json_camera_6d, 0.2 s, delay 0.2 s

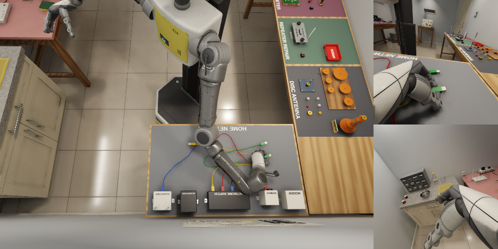R -570 -411 1024, -17 92 34, -96 -24 15, 104, tips 9 -10 133, 25 112 135, 7 113 135, -11 113 131. L 447 180 1292, 62 6 78, 30 90 -31, 2, tips 17 -37 123, 18 -64 125, 7 -47 80, -11 -44 71. Base. Camera 1277, 2 -33 -94
{"right": {"position": [-0.570, -0.411, 1.024], "rotation": [-0.220, 0.300, -0.928, -0.960, -0.237, 0.150], "gripper": 0.104, "thumb": [0.009, -0.010, 0.133], "index": [0.025, 0.112, 0.135], "middle": [0.007, 0.113, 0.135], "ring": [-0.011, 0.113, 0.131]}, "left": {"position": [0.447, 0.180, 1.292], "rotation": [0.722, -0.430, -0.543, 0.304, 0.901, -0.309], "gripper": 0.002, "thumb": [0.017, -0.037, 0.123], "index": [0.018, -0.064, 0.125], "middle": [0.007, -0.047, 0.080], "ring": [-0.011, -0.044, 0.071]}, "base": [0.000, 0.000, 0.000]}

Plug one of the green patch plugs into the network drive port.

{"right": {"position": [-0.570, -0.411, 1.024], "rotation": [-0.219, 0.299, -0.929, -0.960, -0.236, 0.150], "gripper": 0.104, "thumb": [0.009, -0.010, 0.133], "index": [0.025, 0.112, 0.135], "middle": [0.007, 0.113, 0.135], "ring": [-0.011, 0.113, 0.131]}, "left": {"position": [0.448, 0.180, 1.293], "rotation": [0.722, -0.429, -0.543, 0.304, 0.901, -0.309], "gripper": 0.000, "thumb": [0.019, -0.051, 0.118], "index": [0.020, -0.051, 0.118], "middle": [0.007, -0.047, 0.075], "ring": [-0.011, -0.044, 0.067]}, "base": [0.000, 0.000, 0.000]}
